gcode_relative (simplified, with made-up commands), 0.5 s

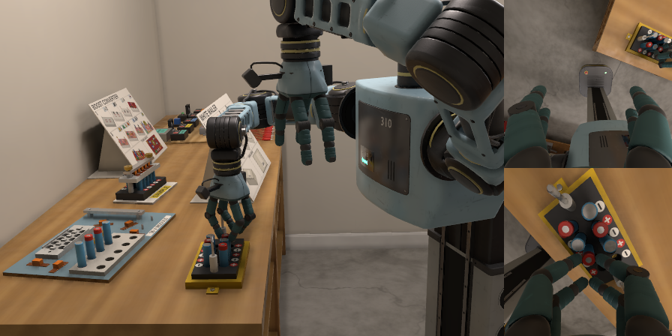R 375 -188 938, 0 0 -100, 60 -80 0, 17, tips 19 -15 131, 19 18 131, -19 9 128, -19 -7 128. L 308 102 1187, 0 0 -100, 0 -100 0, 112, tips 19 66 131, 19 -66 131, -19 -66 131, -19 66 131. Base. Camera 586 878 1390, -23 -93 -28, -97 26 -5

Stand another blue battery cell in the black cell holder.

T1 G91 G1 X22.3 Y-15.9 Z32.8 A-0.4 B0.0 C-2.0 S23.2
T1 M100 (thumb) 0.0 -2.7 0.1
T1 M100 (index) 0.0 0.7 0.2
T1 M100 (middle) 0.0 7.5 2.4
T1 M100 (ring) 0.0 -8.4 2.4
